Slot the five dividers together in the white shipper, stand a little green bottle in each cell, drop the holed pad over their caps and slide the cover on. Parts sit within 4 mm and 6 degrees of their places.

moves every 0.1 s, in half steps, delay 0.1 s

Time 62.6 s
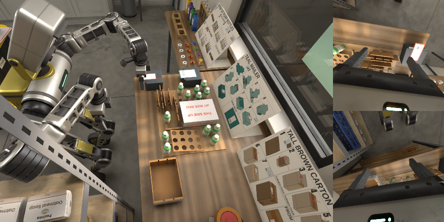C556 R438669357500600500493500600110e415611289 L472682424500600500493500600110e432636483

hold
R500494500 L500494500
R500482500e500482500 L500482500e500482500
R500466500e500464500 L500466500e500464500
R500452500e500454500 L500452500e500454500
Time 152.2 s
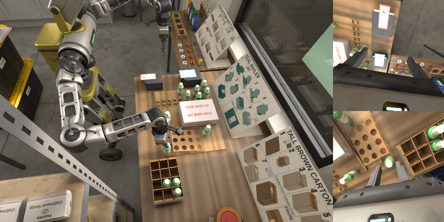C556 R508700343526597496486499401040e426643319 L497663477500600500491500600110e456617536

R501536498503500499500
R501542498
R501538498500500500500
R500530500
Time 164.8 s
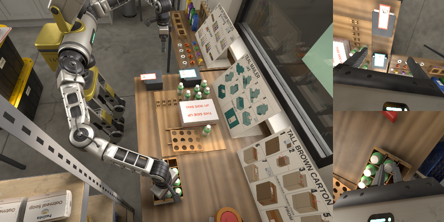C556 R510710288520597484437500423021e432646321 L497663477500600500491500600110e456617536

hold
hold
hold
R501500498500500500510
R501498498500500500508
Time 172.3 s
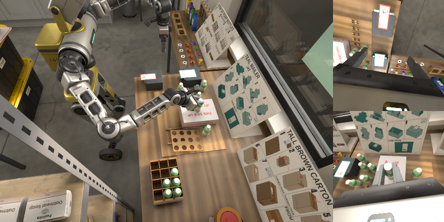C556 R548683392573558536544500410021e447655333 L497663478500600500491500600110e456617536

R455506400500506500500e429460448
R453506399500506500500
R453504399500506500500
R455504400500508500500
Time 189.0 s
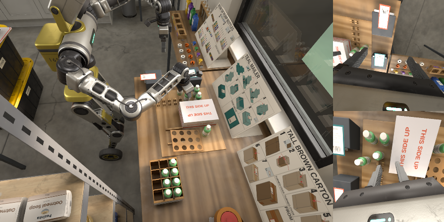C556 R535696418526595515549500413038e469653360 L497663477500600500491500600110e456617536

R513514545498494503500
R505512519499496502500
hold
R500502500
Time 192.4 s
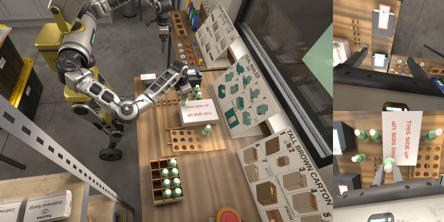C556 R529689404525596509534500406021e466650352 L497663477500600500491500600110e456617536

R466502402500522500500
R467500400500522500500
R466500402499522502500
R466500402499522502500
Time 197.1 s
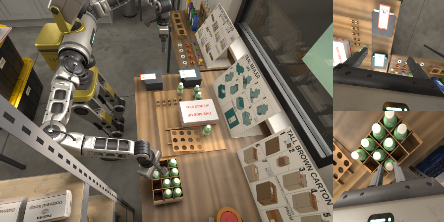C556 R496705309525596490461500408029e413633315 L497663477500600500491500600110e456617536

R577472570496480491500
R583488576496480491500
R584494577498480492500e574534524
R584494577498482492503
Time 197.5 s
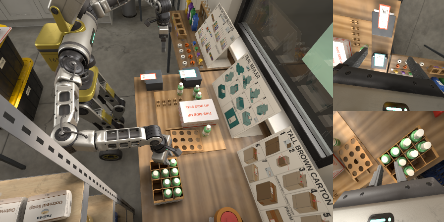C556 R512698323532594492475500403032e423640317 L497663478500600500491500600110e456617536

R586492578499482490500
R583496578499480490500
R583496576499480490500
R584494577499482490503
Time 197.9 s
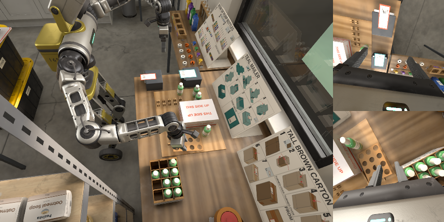C556 R531697340539592496490500401035e439646325 L497663478500600500491500600110e456617536

R583494578499482490500
R583496578499480490500
R583498578499480490500
R574502571501482491500
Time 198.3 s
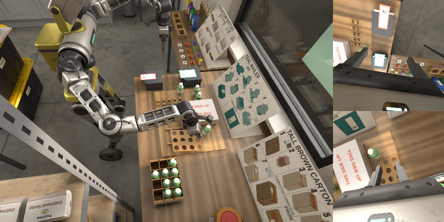C556 R549696357545589502504500400038e455650337 L497663478500600500491500600110e456617536

R560510555502486492500
R538514534501492494503
R517514515499496497500
R505508503499498497500
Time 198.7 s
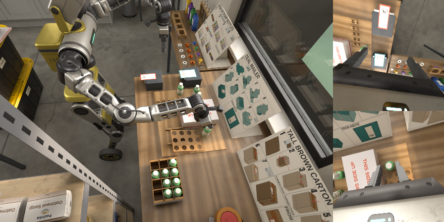C556 R562697370549587508515500401038e464651350 L497663478500600500491500600110e456617536

hold
R499502497
hold
hold
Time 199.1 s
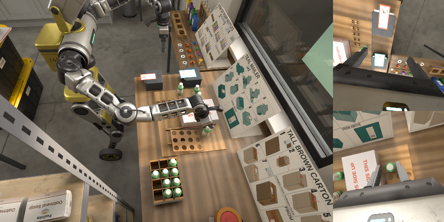C556 R563699370550586508516500401041e465652351 L497663477500600500491500600110e456617536

hold
R501520498
R501538498501500503500
R500544500
R500538500
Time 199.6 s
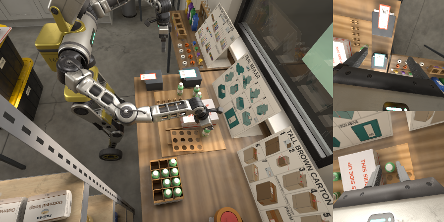C556 R563703370549587508516500401041e465653352 L497663477500600500491500600110e456617536

R499530502
R500520500
R500510500
R500506500
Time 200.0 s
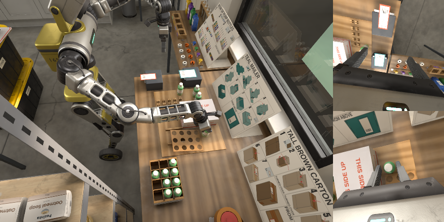C556 R563709370549587508516500401041e465656354 L497663478500600500491500600110e456617536

R500502500
R500500500500500500474
hold
hold
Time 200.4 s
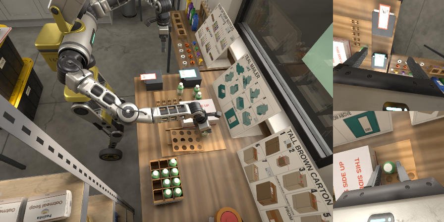C556 R563710370549587508516500401035e465656354 L497663478500600500491500600110e456617536

hold
R500482500
R500450500500500500493
R488426488500500500504
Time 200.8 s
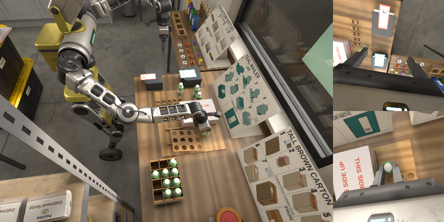C556 R563709370549587508516500401021e465656353 L497663478500600500491500600110e456617536

R466422470
R446438454500500500500
R432456443
R423470437
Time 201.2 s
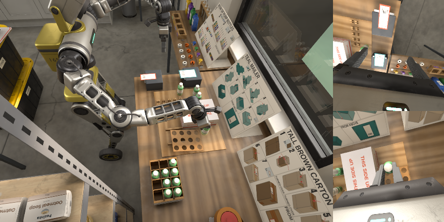C556 R556694364549587508516500401021e459650343 L497663478500600500491500600110e456617536

R421478434
R421480434
R421480434
R421480434
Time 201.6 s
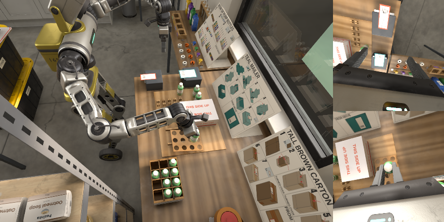C556 R539688350549587508516500401021e443647327 L497663477500600500491500600110e456617536

R423480435
R423480435
R421480434
R421490434
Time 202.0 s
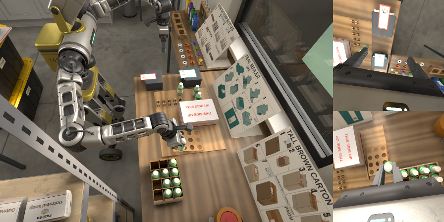C556 R522683336549587508516500401021e424639318 L497663477500600500491500600110e456617536

R424508436
R439526449
R465540469
R487538487
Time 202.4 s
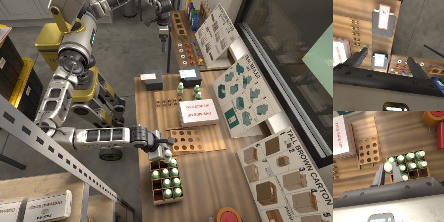C556 R506685323549587508516500401021e408629315 L497663477500600500491500600110e456617536

R496524495
R498510499
hold
hold
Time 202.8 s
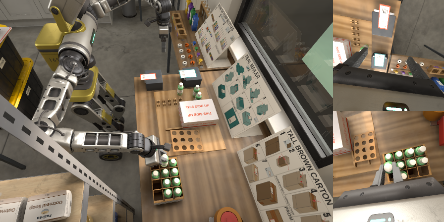C556 R505690321549587508516500401021e407628315 L497663478500600500491500600110e456617536

hold
R500506500
R501514503
R499522502
R500530500
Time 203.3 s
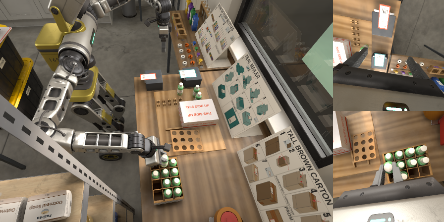C556 R505693321549587508516500401021e407629315 L497663478500600500491500600110e456617536

R500540500
R500548500
R498554499
R500552500
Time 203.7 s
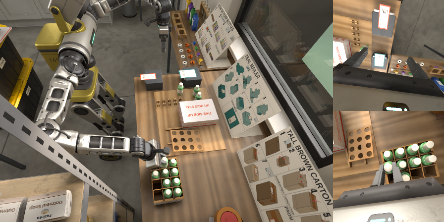C556 R505702321549587508516500401021e409630315 L497663478500600500491500600110e456617536

R500546500
R501534498
R500518500
hold
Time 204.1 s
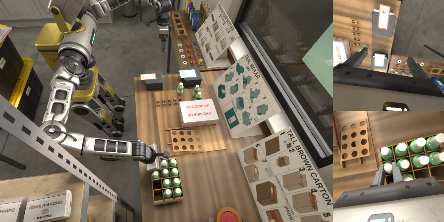C556 R505711321549587508516500401021e412633315 L497663477500600500491500600110e456617536

hold
R500500500500500500510
R500500500500500500508
hold
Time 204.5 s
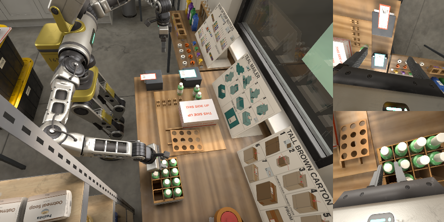C556 R505711321549587508516500401031e412633315 L497663478500600500491500600110e456617536

hold
R500488500
R500468500
R503450518500498500500
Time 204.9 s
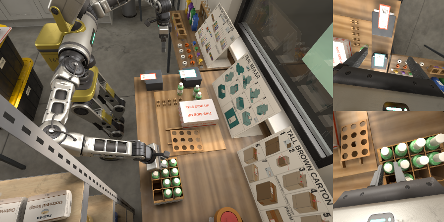C556 R505709321549587508516500401029e412633315 L497663477500600500491500600110e456617536

R508444552498496503500
R514454581499494506503
R519474600499494506500
R519490607499494506500
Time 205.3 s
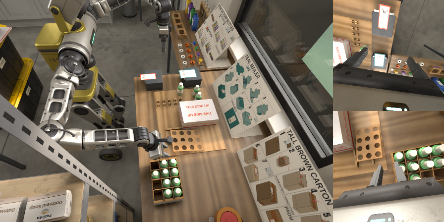C556 R507699334546588509519500402032e412632315 L497663478500600500491500600110e456617536

R521496608499494506500
R521498608499494506500e562536517
R520498610499494506500
R521496608499492506503
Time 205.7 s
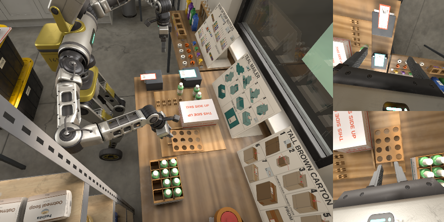C556 R511698358542590509523499403032e423640317 L497663477500600500491500600110e456617536

R520500610499492506500
R521498608499494506500
R519498607499494506500
R519498607499494506500
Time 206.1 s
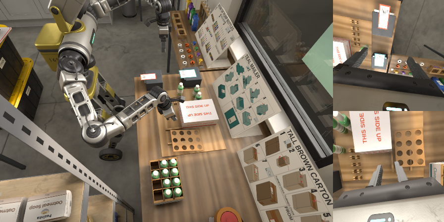C556 R516697382537592510528499404035e440649326 L497663477500600500491500600110e456617536

R520498610499494506500
R520498610499494506503e572510574
R519498607499494506500
R519496607497494505500
